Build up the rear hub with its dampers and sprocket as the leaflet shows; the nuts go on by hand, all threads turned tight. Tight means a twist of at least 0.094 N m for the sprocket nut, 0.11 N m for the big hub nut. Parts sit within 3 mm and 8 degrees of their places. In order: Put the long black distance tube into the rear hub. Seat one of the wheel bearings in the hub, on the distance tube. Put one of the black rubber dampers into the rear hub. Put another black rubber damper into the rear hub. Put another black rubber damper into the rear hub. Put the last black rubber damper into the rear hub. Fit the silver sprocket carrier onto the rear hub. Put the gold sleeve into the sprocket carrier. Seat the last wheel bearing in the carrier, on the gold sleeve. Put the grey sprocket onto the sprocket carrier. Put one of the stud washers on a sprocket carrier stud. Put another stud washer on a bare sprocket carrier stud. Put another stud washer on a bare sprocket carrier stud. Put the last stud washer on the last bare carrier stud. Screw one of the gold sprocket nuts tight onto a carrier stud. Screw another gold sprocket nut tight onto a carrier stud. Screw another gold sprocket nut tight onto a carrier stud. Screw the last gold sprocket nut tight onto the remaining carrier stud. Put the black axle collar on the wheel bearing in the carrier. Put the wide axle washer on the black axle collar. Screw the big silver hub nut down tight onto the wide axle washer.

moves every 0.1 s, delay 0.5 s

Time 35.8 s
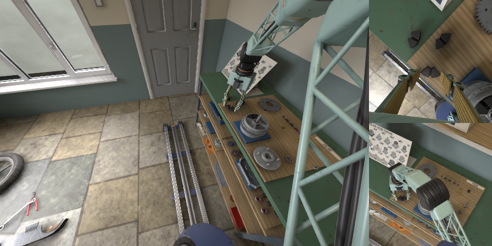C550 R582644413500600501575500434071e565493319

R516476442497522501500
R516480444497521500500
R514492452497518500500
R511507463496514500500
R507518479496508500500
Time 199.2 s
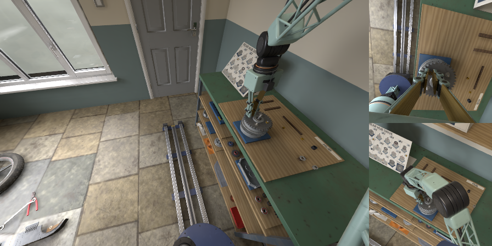C550 R596625375514598490598487517013e563469293

R500500500506540496500
R500500500506540496500
R500500500506540496500
R500500500506539496500
R500500500506539496500
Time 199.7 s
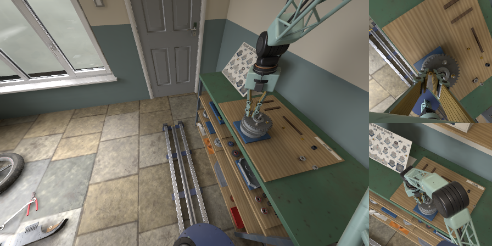C550 R596625375515598490582482445013e563469293

R500500500506540496500
R500501500506540496500
R500501500506539496500
R500500500506539496500
R500500500506540496500
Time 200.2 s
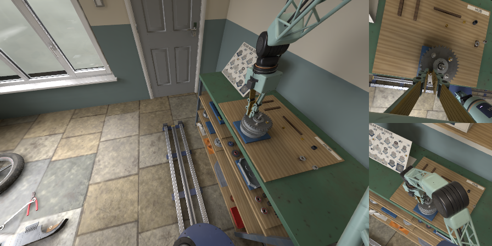C550 R596625375515598490520487403013e563469293

R500500500506539497500
R500500500505531497500
R500500500504522498506
R500500500502512498500
hold
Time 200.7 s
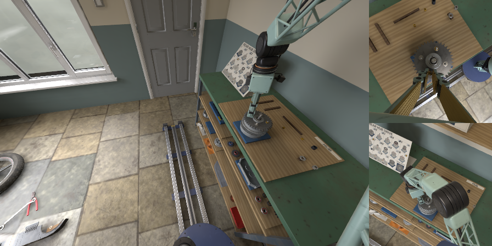C550 R596625375515598490448499415013e563469293

R499500500500500500500
R500500500
hold
hold
R500500500498488501500
